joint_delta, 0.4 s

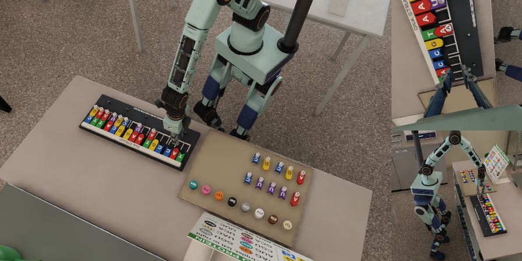R joints -7 38 2 111 -3 31 78, 481 64 86, 0 0 -100, -92 -38 0, 28. Torso joints 413. Base. Camera 857 513 1188, -36 -33 -87, -71 71 2

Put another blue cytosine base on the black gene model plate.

R377493507516497490616500 B500500500
